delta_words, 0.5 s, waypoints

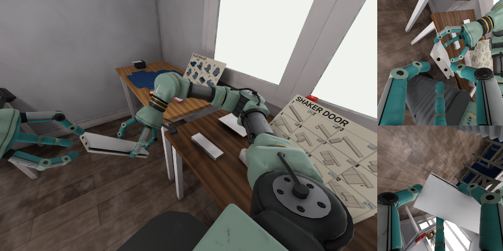R -182 351 329, -51 71 -49, -51 -71 -49, 79, tips 0 -45 146, 41 24 146, -44 25 147. L -278 241 238, 51 71 49, 51 -71 49, 45, tips 0 31 147, 26 -15 147, -26 -15 147. Base. Head -44 38. Camera 543, 0 62 79, 100 0 0

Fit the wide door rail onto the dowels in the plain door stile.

R right 1 tipaway 0 close 15t500515498i469491492m533490492 L right 1 away 1 tipaway 0 open 1t500500500i501500500m499500500 B483520354 E501500
